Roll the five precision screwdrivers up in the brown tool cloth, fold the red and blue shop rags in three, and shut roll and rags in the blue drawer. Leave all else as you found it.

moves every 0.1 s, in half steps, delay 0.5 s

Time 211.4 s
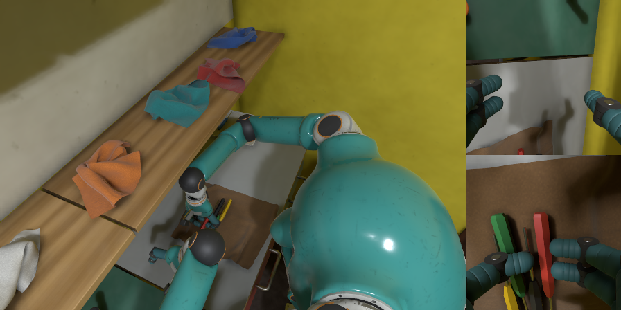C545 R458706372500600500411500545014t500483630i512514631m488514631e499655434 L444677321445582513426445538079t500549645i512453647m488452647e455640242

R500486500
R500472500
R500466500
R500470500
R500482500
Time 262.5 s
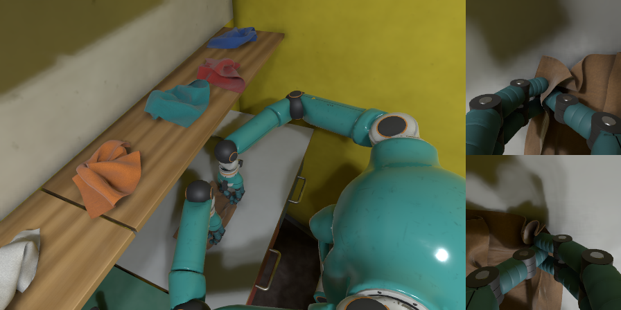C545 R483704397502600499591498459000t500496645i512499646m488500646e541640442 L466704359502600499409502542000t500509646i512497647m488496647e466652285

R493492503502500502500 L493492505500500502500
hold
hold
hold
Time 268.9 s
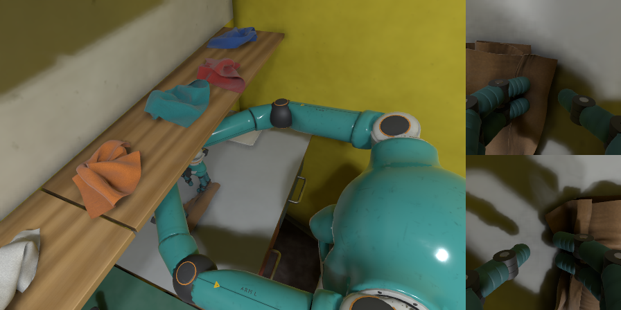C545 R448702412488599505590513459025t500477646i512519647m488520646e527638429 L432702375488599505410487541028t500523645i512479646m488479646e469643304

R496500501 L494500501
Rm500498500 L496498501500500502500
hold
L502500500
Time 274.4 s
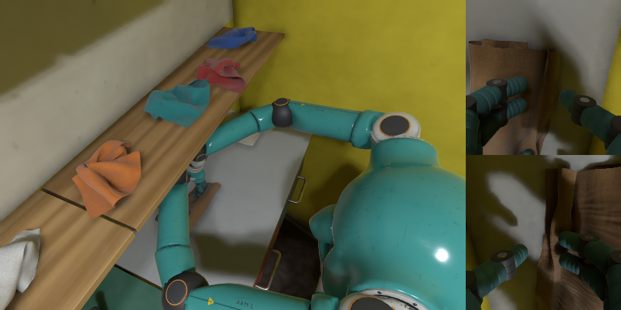C545 R444701407473596512587529460029t500476645i512522647m488523646e528637430 L433694374473596512413471540030t500524645i512478646m488477646e465642295

R485504508
R483502505
R483500507
R485498508
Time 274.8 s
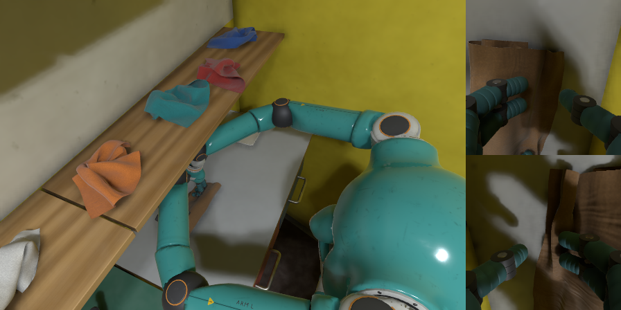C545 R443702409473596512587529460029t500476645i512522647m488523646e528638430 L433694374473596512413471540030t500524645i512478646m488477646e465642295

R487494506
R491494503
hold
hold
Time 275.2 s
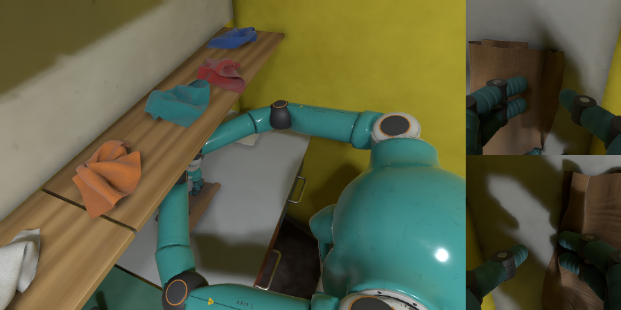C545 R440703410474596512587529460029t500476645i512522647m488523646e526638428 L433694374473596512413471540030t500524645i512478646m488477646e465642295

hold
R504494499t500492500i500509500m500508500 L502498488502500502500
R509488493498500498500t500483500i500517500m500517500 L506496477
R514482488499500496500t500479500i500521500m500521500 L508494465502500502500
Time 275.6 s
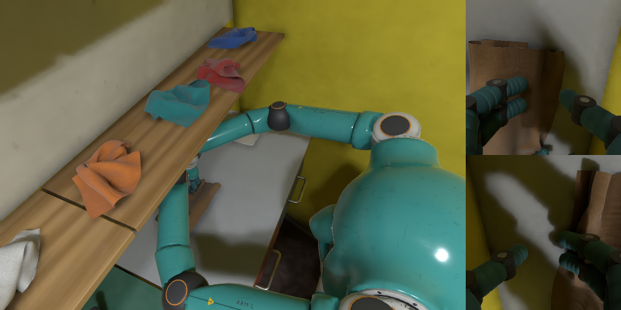C545 R438702411473596512587529460029t500476645i512522647m488523646e525638425 L433694374473596512413471540030t500524645i512478646m488477646e465642295

R519480485497500493500t500485500 L511494457501500504500
R519482483497500493500 L510494451501500504500
R518486478497500493500 L512494451501500504500
R514490474495500491500 L515492454503500505500
R513494472495500491500 L521490457503500505500
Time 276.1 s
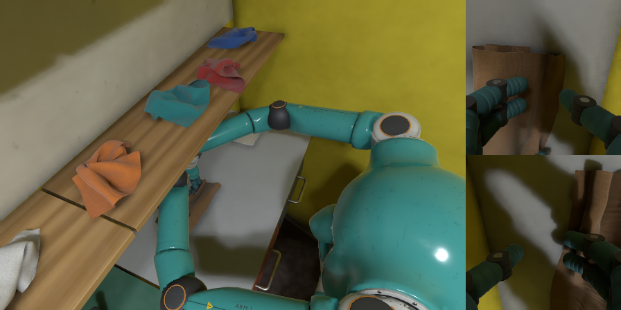C545 R439701411474596512587529460044t500469646i512530647m488530647e525637426 L433694372472595512413470539030t500524645i512478646m488477646e465642291

R511496469495500491500 L523488459503500507500
R511496467495500491500 L525488459503500507500
R511496467495500491500 L525488459503500507500
R513496470496500489500 L525488459503500507500
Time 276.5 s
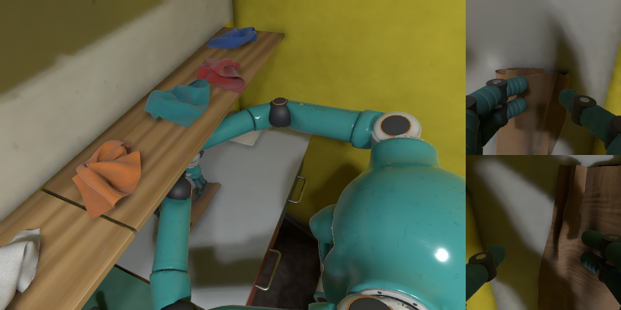C545 R443697407478597510588524460073t500454646i512545647m488545646e525635427 L436693362469594514414466539030t500524645i512478646m488477646e463642280

R511502469496500489500 L525488459501500506500
R509506471496500489500 L525488459501500506500
R509508469494500487500 L525486459503500507500
R509506469494500487500 L524488461503500507500
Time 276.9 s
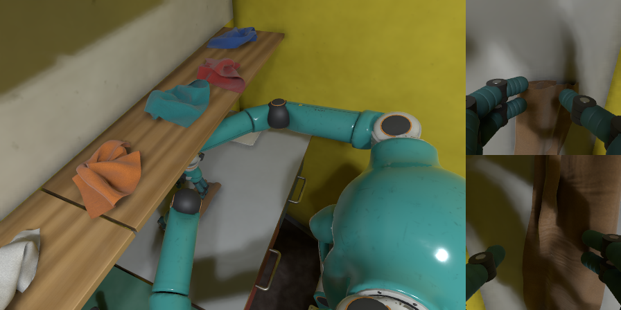C545 R445696401485599507590517459074t500454646i512545647m488545646e524635425 L441690353465592516416461538030t500524645i512478646m488477646e463642269

R506506475495500491500 L519490469503500505500
R504504485497500493500 L513494480502500502500
L507498491
R500500498
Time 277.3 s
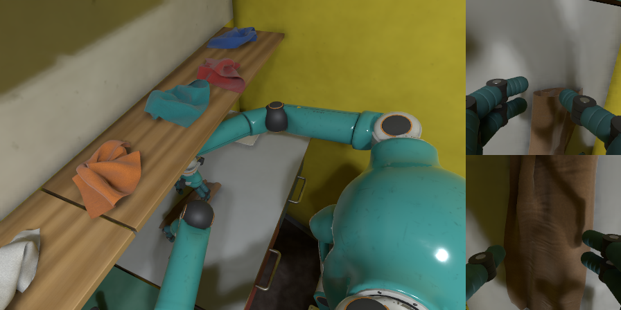C545 R448696394492600504591509459074t500454646i512545647m488545646e521635421 L446687344460590518418456538030t500524645i512478646m488477646e463641260

L500500500
hold
hold
R502506500500502500500
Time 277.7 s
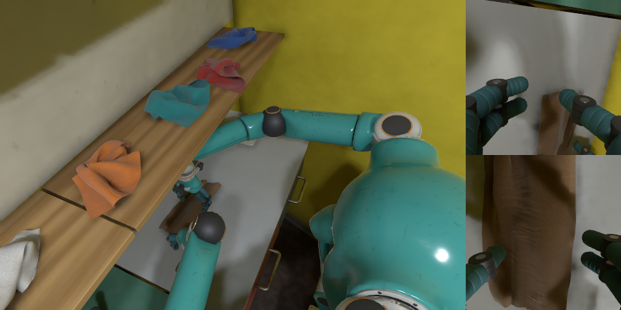C545 R450697389500600500591500458074t500454646i512545647m488545646e519636417 L450685338457588520420452536030t500524645i512478646m488477646e465641252

R504512499500504500500e500498500
R507518497498506498500e500502500 L500500500
R507520497498508498500
R504528499
R500522500
R500520500
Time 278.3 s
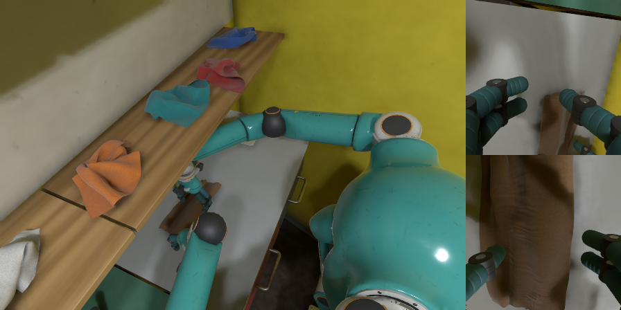C545 R450697388500600500591500458074t500454646i512545647m488545646e519636416 L450685337457588520420452537030t500524645i512478646m488477646e465640252

R500514500
R500506500
hold
hold
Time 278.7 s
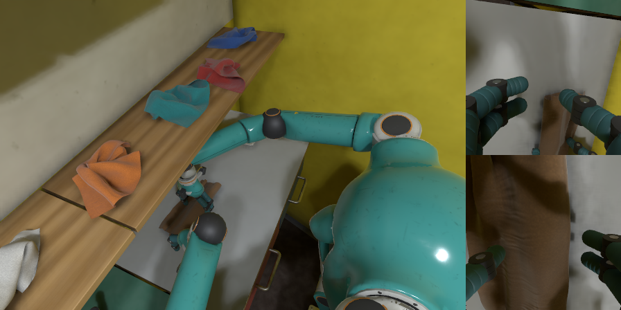C545 R451702388501600499589499454074t500454646i512545647m488545646e519638416 L450685337457588520420453537030t500524645i512478646m488477646e465640252

Rt500504500i500496500m500495500
Rt500505500
Rt500505500i500496500m500495500
Rt500505500i500495500m500495500
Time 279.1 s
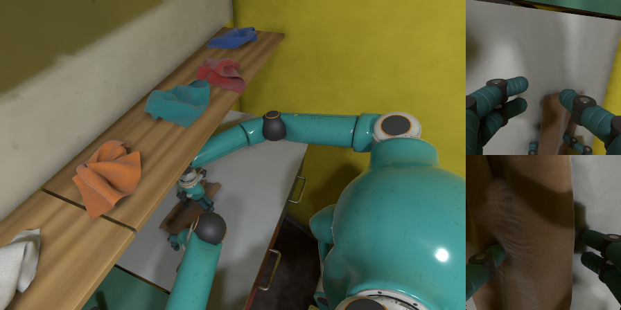C545 R451705388501600499589499454074t500454646i512545647m488545646e519639416 L450685337457588520420452537030t500524645i512478646m488477646e465640252

Rt500505500i500495500m500495500
Rt500505500i500495500m500495500
Rt500505500i500495500m500495500
Rt500505500i500495500m500495500
Rt500505500i500494500m500495500
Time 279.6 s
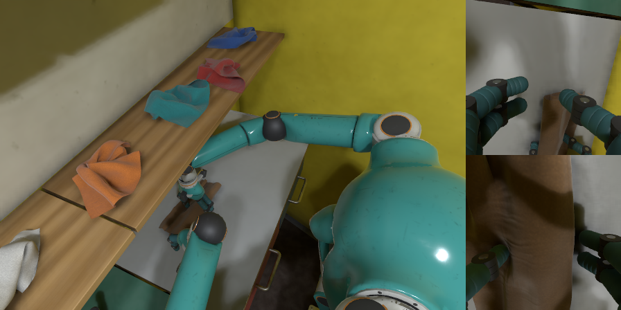C545 R451705388501600499589499454066t500458646i512542647m488541646e519639416 L450685337457588520420452537030t500524645i512478646m488477646e465640252

Rt500505499i500494499m500495500
Rt500505499i500494499m500495500
Rt500505500i500494500m500495500
Rm500495500
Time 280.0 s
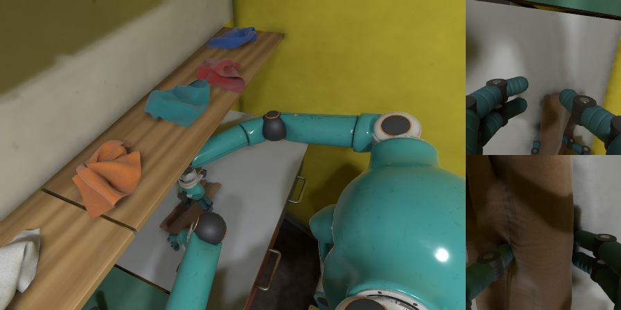C545 R451705388501600499589499454055t500463646i512536647m488535646e519639416 L450685337457588520420452537030t500524645i512478646m488477646e465640252

Rt500505500i500495500m500495500
Rt500505500i500494500m500495500
Rt500506500i500494500m500495500
Rt500506500i500494500m500495500
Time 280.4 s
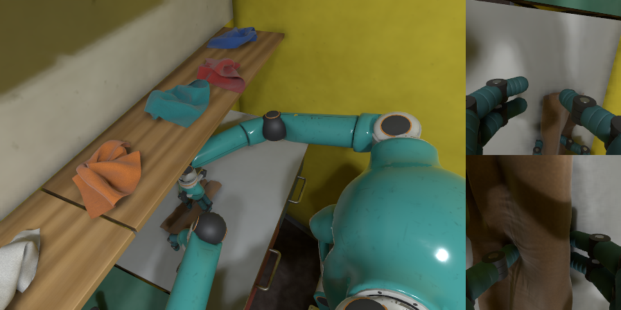C545 R451705388501600499589499454045t500468645i512531647m488529647e519639416 L450685337457588520420452537030t500524645i512478646m488477646e465640252

Rt500506500i500494500m500495500
Rt500506500i500493500m500494500
Rt500507499i500493499m500494499
Rt500507499i500492499m500494499
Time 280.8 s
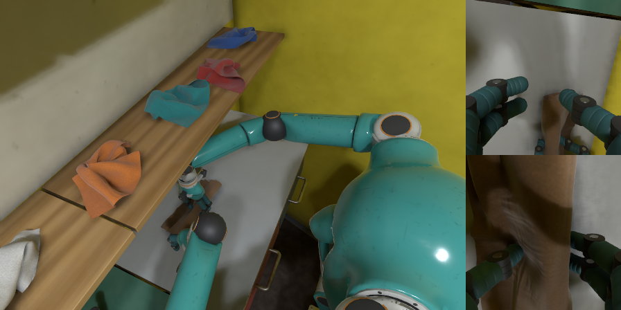C545 R451705388501600499589499454035t500473646i512526647m488524647e519639416 L450685337457588520420452537030t500524645i512478646m488477646e465640252

Rt500507499i500493499m500494499
Rt500502499i500493499
R500502500i500493499m500494499
Ri500492499m500498499
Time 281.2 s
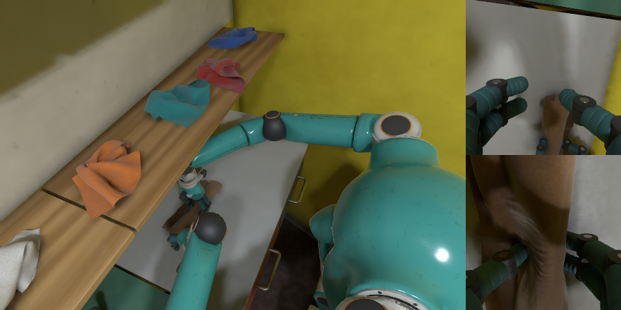C545 R451705388501600499589499454026t500477646i512521648m488520647e519639416 L450685337457588520420452537030t500524645i512478646m488477646e465640252

Ri500493499
Rt500502499i500492499
Ri500491499
Rt500505498i500495497m500497499
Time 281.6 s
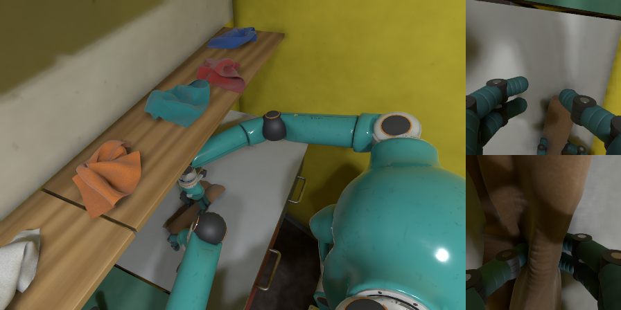C545 R451705388501600499589499454021t500479646i512516648m488518647e519639416 L450685337457588520420452537030t500524645i512478646m488477646e465640252

Rt500509497i500493496m500495498
hold
Rt500508498
Rm500496499
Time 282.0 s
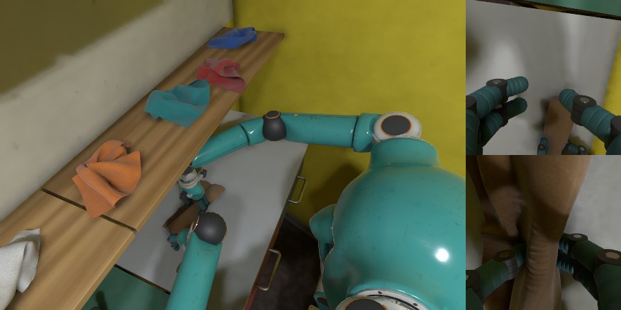C545 R451705388501600499589499454021t500478646i512513648m488518647e519639416 L450685337457588520420452537030t500524645i512478646m488477646e465640252

hold
hold
hold
hold
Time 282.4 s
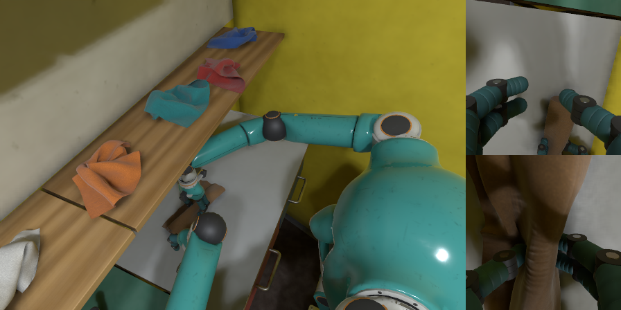C545 R451705388501600499589499454019t500478645i512512647m488517646e519639416 L450685337457588520420452537030t500524645i512478646m488477646e465640252

hold
hold
hold
hold
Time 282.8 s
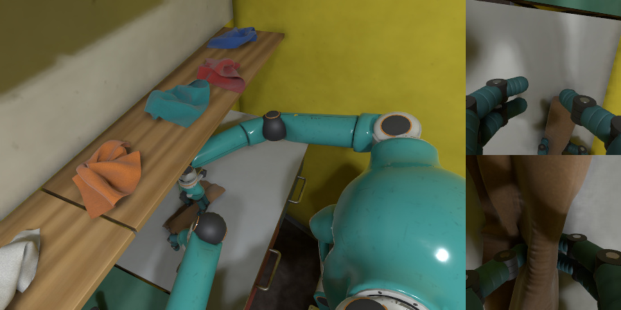C545 R451705388501600499589499454018t500479645i512512647m488516646e519639416 L450685337457588520420452537030t500524645i512478646m488477646e465640252

hold
hold
hold
hold
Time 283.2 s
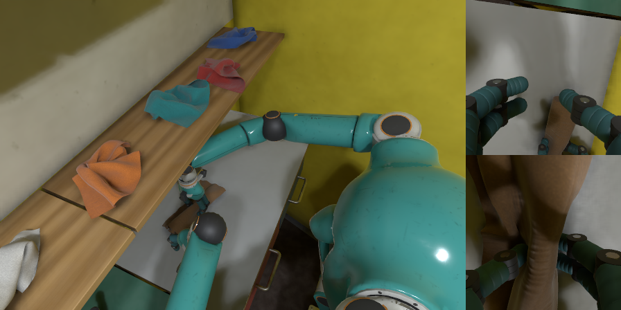C545 R451705388501600499589499454018t500479645i512512647m488516646e519639416 L450685337457588520420452537030t500524645i512478646m488477646e465640252

hold
hold
hold
hold
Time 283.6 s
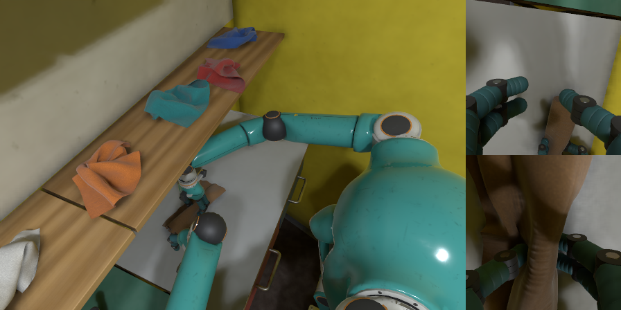C545 R451705388501600499589499454018t500479645i512512647m488516646e519639416 L450685337457588520420452537030t500524645i512478646m488477646e465640252

hold
hold
hold
hold
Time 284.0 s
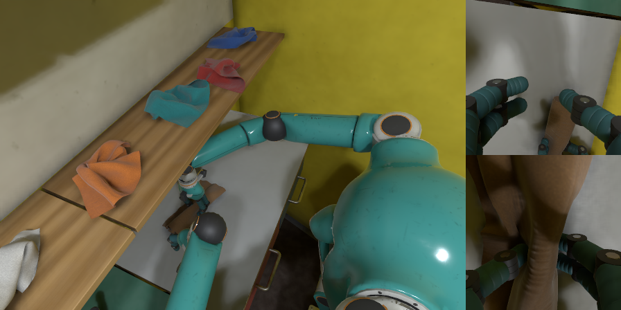C545 R451705388501600499589499454018t500479645i512512647m488516646e519639416 L450685337457588520420452537030t500524645i512478646m488477646e465640252

hold
hold
hold
hold
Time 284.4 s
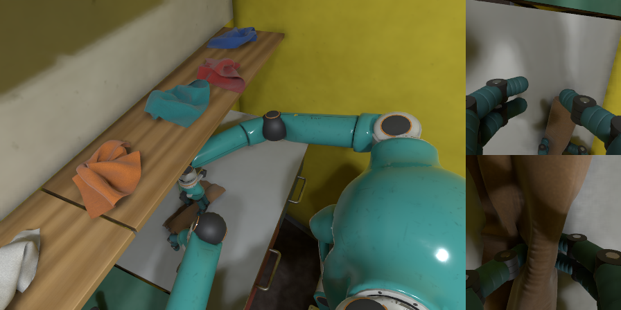C545 R451705388501600499589499454018t500479645i512512647m488516646e519639416 L450685337457588520420452537030t500524645i512478646m488477646e465640252

hold
hold
hold
hold
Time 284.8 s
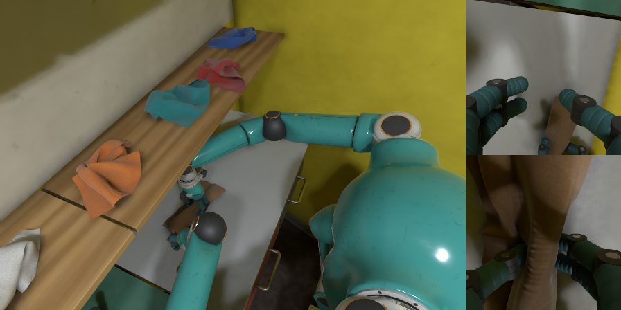C545 R451705388501600499589499454017t500479645i512512647m488516646e519639416 L450685337457588520420452537030t500524645i512478646m488477646e465640252

hold
hold
hold
hold
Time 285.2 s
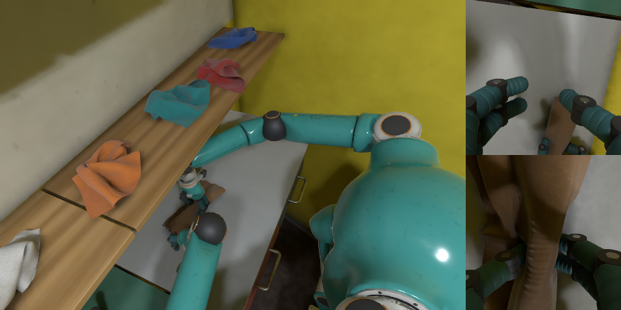C545 R451705388501600499589499454017t500480645i512512647m488516646e519639416 L450685337457588520420452537030t500524645i512478646m488477646e465640252

hold
hold
hold
hold
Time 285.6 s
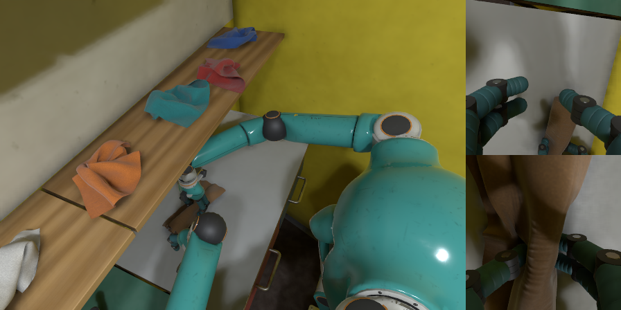C545 R451705388501600499589499454017t500480645i512512647m488515646e519639416 L450685337457588520420452537030t500524645i512478646m488477646e465640252

hold
hold
hold
hold
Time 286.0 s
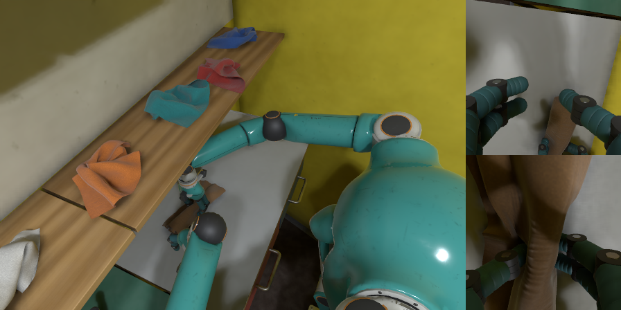C545 R451705388501600499589499454017t500480645i512512647m488515646e519639416 L450685337457588520420452537030t500524645i512478646m488477646e465640252

hold
hold
hold
hold
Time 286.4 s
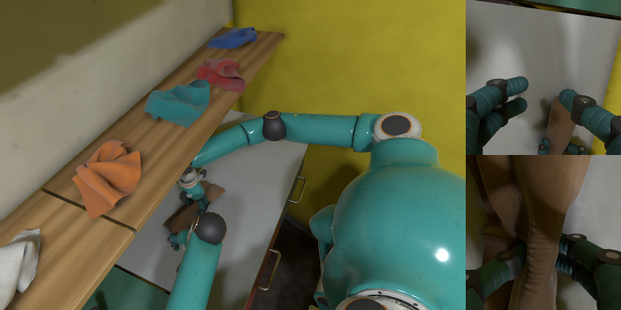C545 R451705388501600499589499454017t500480645i512512647m488515646e519639416 L450685337457588520420452537030t500524645i512478646m488477646e465640252

hold
hold
hold
hold
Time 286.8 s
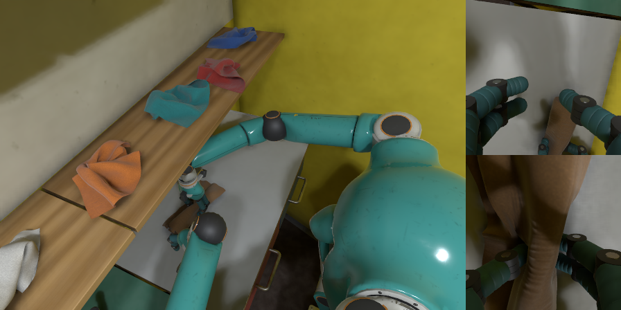C545 R451705388501600499589499454016t500480645i512512647m488515646e519639416 L450685337457588520420452537030t500524645i512478646m488477646e465640252

hold
hold
hold
R500498500
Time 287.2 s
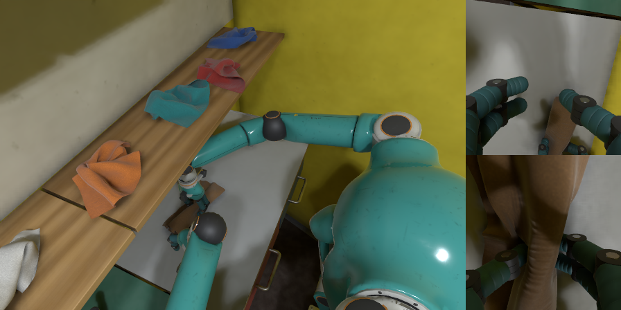C545 R451705388501600499589499454016t500480645i512512647m488515646e519639416 L450685337457588520420452537030t500524645i512478646m488477646e465640252

R502494500
R504488499m500497499
R504484499502500502500t500506498i500494498m500497499
R507482497
R511484498i500496499
R512486498i500496499m500497499
R512486500t500504499
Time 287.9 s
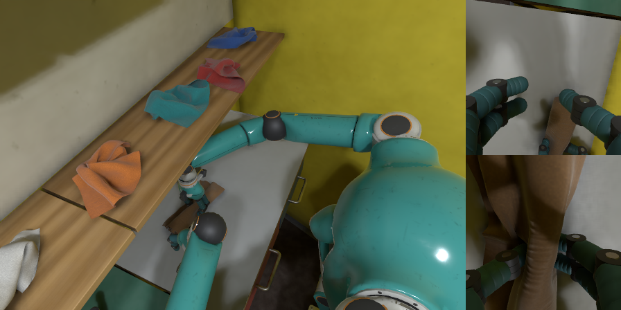C545 R451704388501600499589499454015t500481645i512511647m488515646e520639416 L450685337457588520420452537030t500524645i512478646m488477646e465640252

R512486500
R512486498
R515486496
R512486498t500505499
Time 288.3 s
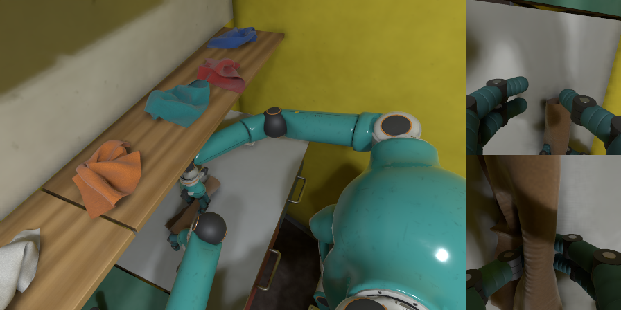C545 R453701387500600500589500454010t500483644i512507646m488514646e520637418 L450685337457588520420452537030t500524645i512478646m488477646e465640252

R510490500
R506494499m500496499
R504496499t500505498i500496499
hold
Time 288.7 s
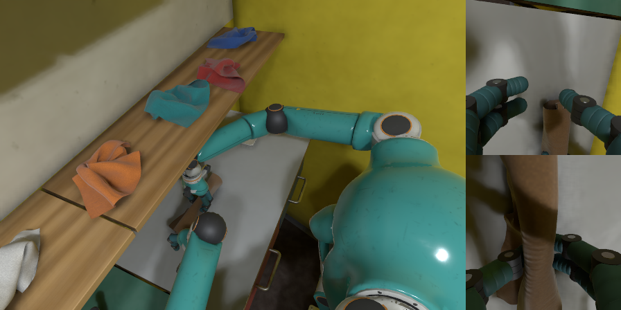C545 R455698387500600500589500454010t500483645i512507646m488514646e522636421 L450685337457588520420452537030t500524645i512478646m488477646e465640252

Rm500496499
hold
hold
hold
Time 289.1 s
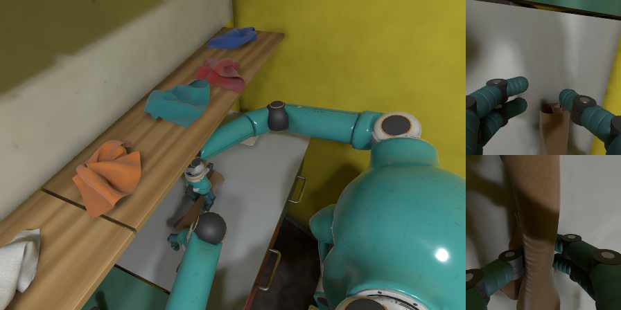C545 R457696387500600500589500454009t500484645i512507646m488514646e523635423 L450685337457588520420452537030t500524645i512478646m488477646e465640252

Ri500496498
hold
Rt500498501i500498500m500499501
Ri500496501m500497501
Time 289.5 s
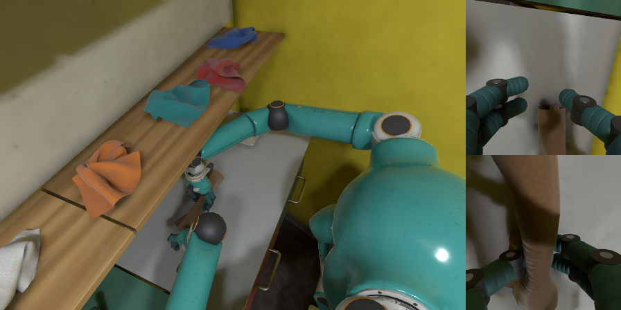C545 R458696387500600500589500454007t500485645i512506646m488513646e523635423 L450685337457588520420452537030t500524645i512478646m488477646e465640252

hold
Ri500495500m500496500
Rm500495500
Rm500495500
